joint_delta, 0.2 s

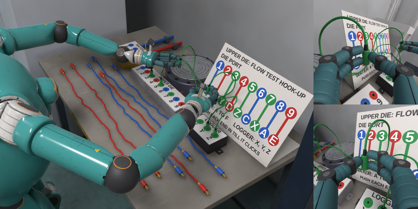R joints 58 76 -53 92 137 -5 42, 663 -279 1067, 83 53 -18, 52 -85 -9, 6, tips 0 -14 145, 12 10 146, -12 10 146. L joints 80 38 -74 79 130 14 53, 675 -69 1064, 68 -73 0, -71 -67 22, 6, tips 0 12 143, 12 -12 145, -12 -11 145. Torso joints 477. Base. Camera -18 -1030 1830, 40 65 -64, 85 -53 0

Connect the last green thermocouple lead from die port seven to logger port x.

R466494442570491693479494t500518492i500485493m500487495 L488458420546600746360494t500481490i500517492m500516493 T501 B500500500
